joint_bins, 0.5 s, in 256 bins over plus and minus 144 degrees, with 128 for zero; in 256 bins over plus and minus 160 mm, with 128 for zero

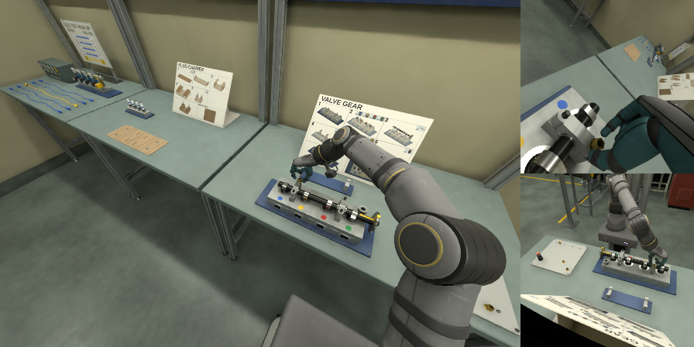R joints -5 35 30 73 18 59 -70, 480 302 108, 0 -2 -100, 0 100 -2, 11, tips 13 22 104, 13 56 105, 5 36 61. Torso joints 451. Base. Camera 11 199 596, 61 34 -71, 49 -87 0

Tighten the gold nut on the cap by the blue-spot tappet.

125 136 129 115 124 140 121 1 129 134 128 129 122 128 128 128 129 128 128 128 128
